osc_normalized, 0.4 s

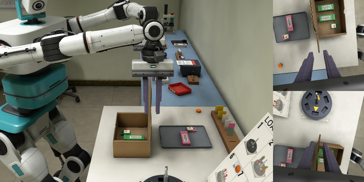R 639 -158 221, 6 -13 -99, -93 -36 -1, 26. L 541 106 214, 6 -13 -99, -93 -37 -1, 29. Base. Camera 870 -922 680, -31 84 -44, 94 35 0

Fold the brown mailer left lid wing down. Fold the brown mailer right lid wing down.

[-0.015, -0.060, 0.003, -0.002, 0.000, -0.026, 0.60, 0.013, -0.055, 0.001, 0.002, 0.003, -0.019, 0.54, 0.000, 0.000, 0.001]
